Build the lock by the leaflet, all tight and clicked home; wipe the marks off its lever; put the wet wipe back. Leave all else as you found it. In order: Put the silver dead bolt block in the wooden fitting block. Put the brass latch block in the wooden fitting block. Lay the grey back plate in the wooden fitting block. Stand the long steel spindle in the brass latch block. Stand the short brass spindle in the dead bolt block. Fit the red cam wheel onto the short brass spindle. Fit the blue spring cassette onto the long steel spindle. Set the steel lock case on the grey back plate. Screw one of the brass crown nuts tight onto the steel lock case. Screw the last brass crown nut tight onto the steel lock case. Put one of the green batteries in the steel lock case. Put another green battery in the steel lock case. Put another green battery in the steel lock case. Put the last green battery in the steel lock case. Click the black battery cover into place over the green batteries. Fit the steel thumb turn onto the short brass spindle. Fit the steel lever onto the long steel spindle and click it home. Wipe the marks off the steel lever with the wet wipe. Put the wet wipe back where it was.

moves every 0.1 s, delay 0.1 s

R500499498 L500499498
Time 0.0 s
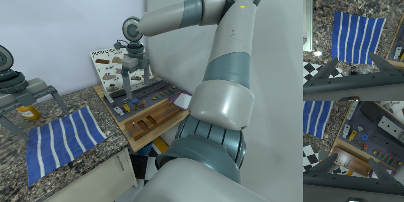C541 R483583371500600500555500584128e567499367 L399590323500600500555500584128e375533241 E443540

B500500506
B500500521
L500499498 B500500537
B500500544
R500498498 B500500539
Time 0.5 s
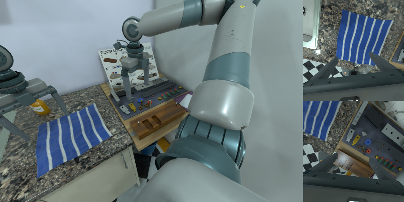C541 R483583371500600500555500584128e566499367 L399590322500600500555500584128e375533241 E443540

B500500523
hold
hold
hold
hold
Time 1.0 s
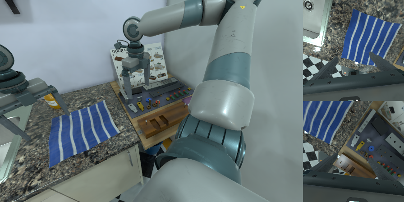C541 R484583371500600500555500584128e567500367 L399589323500600500555500584128e375533241 E443540

hold
L500499498
hold
R501498499500500501500
R499496498500501502500
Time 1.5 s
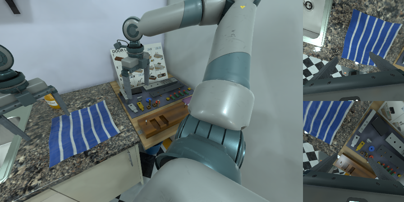C541 R483582371500600500555500584128e567499367 L399589323500600500555500584128e375533242 E443540

R497494497
R495492495500501503500
R494490495500501504500
R494488494500502505500
R493486494500503505500
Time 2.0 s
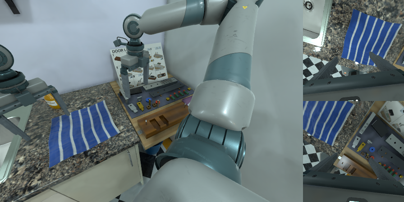C541 R481580370495600500556503583128e569500367 L399589323500600500555500584128e375533242 E443540

R492484493501503506500
R490482492501503507500
R489480491500503508500
R489478490500503509500
R489476489499503509500
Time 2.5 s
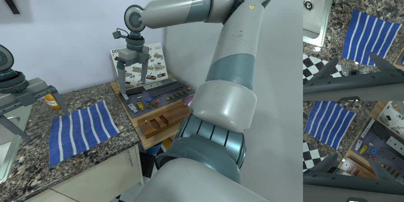C541 R477572367485599501559508580128e572499365 L399589323500600500555500584128e375533242 E443540

R489474488500503510500e510498493
R488471487499504511500
R488469485499504512500
R488467484499504512500 L500499498
R488465482499504513500
